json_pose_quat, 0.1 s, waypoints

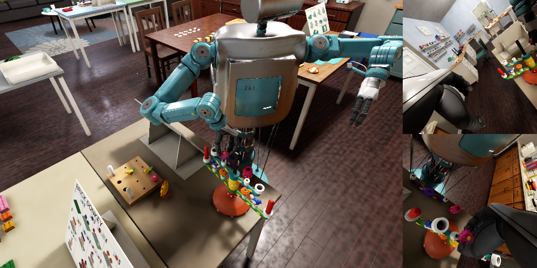R 378 -186 996, 32 -16 -93, -32 91 -27, 27, tips 15 24 125, 21 65 126, 4 66 125. L 402 252 1145, 21 -15 -97, -79 56 -26, 59, tips 15 -10 125, 22 -84 126, 4 -84 126. Base. Camera 959 -301 1628, -74 4 -67, 8 100 -3
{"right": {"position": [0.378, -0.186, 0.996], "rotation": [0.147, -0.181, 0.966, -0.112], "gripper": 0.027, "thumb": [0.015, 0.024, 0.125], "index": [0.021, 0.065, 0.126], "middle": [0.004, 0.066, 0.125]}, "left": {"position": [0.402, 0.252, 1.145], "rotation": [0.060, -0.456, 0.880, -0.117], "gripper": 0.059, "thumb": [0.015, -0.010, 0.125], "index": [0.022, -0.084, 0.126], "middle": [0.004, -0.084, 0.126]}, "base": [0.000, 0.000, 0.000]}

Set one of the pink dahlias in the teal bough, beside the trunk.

{"right": {"position": [0.378, -0.186, 0.990], "rotation": [0.147, -0.181, 0.966, -0.111], "gripper": 0.012, "thumb": [0.016, 0.033, 0.123], "index": [0.021, 0.061, 0.125], "middle": [0.004, 0.065, 0.125]}, "left": {"position": [0.402, 0.252, 1.146], "rotation": [0.062, -0.454, 0.881, -0.117], "gripper": 0.060, "thumb": [0.015, -0.009, 0.125], "middle": [0.003, -0.084, 0.126]}}
